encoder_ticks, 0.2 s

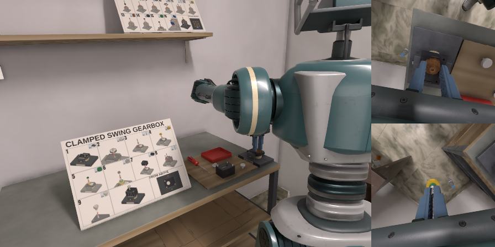R joints 105 31 -120 99 -79 67 -118, 462 -134 133, -1 0 -100, -2 100 0, 5. L joints 88 22 -109 91 -93 70 -76, 463 69 68, 0 0 -100, -56 83 0, 26. Torso joints 480. Base. Camera -549 346 530, 95 6 -30, 5 -100 -6
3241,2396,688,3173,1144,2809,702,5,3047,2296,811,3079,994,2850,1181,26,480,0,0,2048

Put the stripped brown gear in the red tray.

3241,2397,688,3173,1145,2809,702,0,3048,2296,812,3079,995,2851,1180,0,480,0,0,2048
